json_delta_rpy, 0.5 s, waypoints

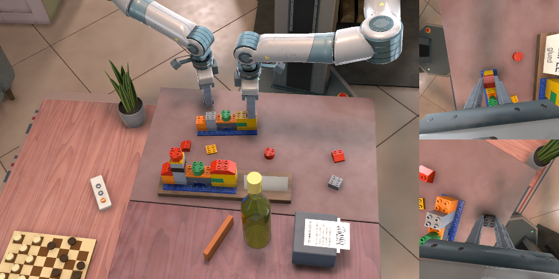R 501 -179 17, 0 0 -100, -88 -48 1, 30. L 565 -3 87, 0 0 -100, 95 30 0, 31. Base. Camera 1542 347 1323, -54 -28 -80, -35 93 -10

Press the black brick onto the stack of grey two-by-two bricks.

{"right": {"position": {"x": -0.2, "y": -0.1, "z": -0.4}, "grip": 0.00}, "left": {"position": {"x": -0.5, "y": 1.1, "z": -14.7}, "grip": 0.00}, "base": {"forward": -0.1, "left": 0.0, "turn_left": 0.0}}
